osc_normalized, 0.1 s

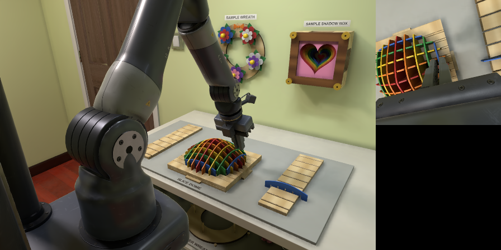R 532 2 106, 37 -2 -93, -1 -100 2, 6. Base. Camera -180 -404 518, 69 61 -38, 64 -76 -5

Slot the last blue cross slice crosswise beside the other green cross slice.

[-0.007, -0.051, 0.047, 0.000, 0.002, -0.104, 0.75, 0.000, 0.000, 0.000]
